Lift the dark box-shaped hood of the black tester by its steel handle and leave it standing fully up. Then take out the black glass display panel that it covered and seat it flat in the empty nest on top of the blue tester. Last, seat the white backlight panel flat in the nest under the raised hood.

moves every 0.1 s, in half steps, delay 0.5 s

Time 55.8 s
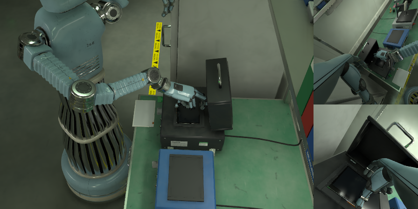C549 R528796510503600499600497493094t516533626i526644628m507645627r491563571l480561563e428736470 L489698558463591520420458544108t516477626i525345627m506345627r489344622l472344603e484678631

R500506500
R500514500500500497500
R497514500
R497510500500500497500e496506498
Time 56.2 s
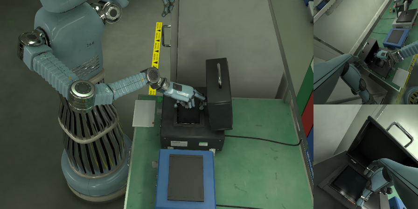C549 R527796510503600499600497493094t516533626i526644628m507645627r491563571l480561563e427736469 L489698558463591520420458544108t516477626i525345627m506345627r489344622l472344603e484678631

Re499500499
R500504500
hold
Ri500500499
Ri500501499m500495500
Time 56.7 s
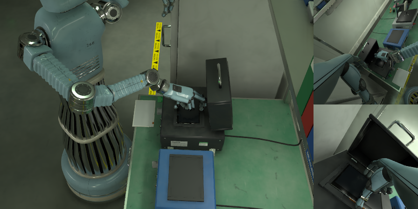C549 R527798510504600500600496493095t516533626i526644628m507645627r491563571l480561563e427738469 L489698558463591520420458544108t516477626i525345627m506345627r489344622l472344603e484678631

Ri500501500
Rt500501500i500499500m500500501
Rt500504501i500496501m500499501r500500499l500500499
Rr500500497l500500497
Rt500504501i500497501m500498500r500500496
Rl501500497
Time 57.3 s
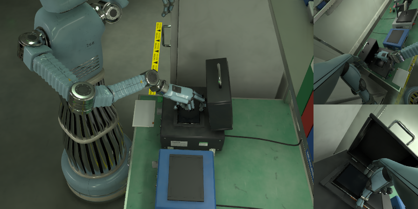C549 R527798510505600499600495493094t516533626i526646627m507642627r491563571l480561563e427738469 L489698558463591520420458544108t516477626i525345627m506345627r489344622l472344603e484678631

Rr500500498l501500498
Rr500500498
hold
hold
hold
